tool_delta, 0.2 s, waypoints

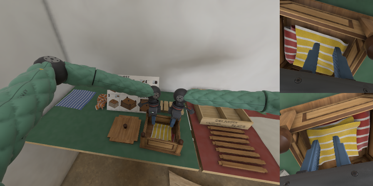R 207 623 494, -14 97 -17, -20 -20 -96, 26. L 92 624 516, 6 98 -21, 21 20 96, 26. Camera 718, 0 60 80, 100 0 0

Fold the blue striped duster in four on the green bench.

R500504478504500500500 L500497478497500500500
